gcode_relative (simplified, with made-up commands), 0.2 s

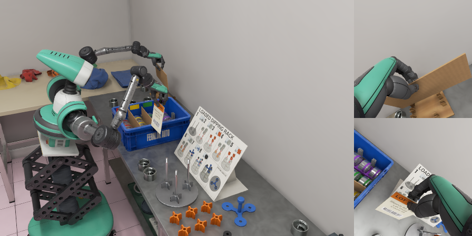R 464 -379 324, 0 -2 -100, 100 1 0, 0, tips 15 40 124, 24 51 125, 7 52 125, -10 43 56, -22 42 51. L 712 184 281, 29 -1 -96, -96 5 -29, 0, tips 15 -40 124, 24 -52 125, 6 -54 124, -10 -42 56, -22 -41 51. Base. Camera -106 -1726 1059, 39 78 -49, 90 -44 1

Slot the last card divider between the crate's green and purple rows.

T2 G91 G1 X-19.6 Y-50.2 Z0.5 A0.1 B1.6 C0.2 S0.0
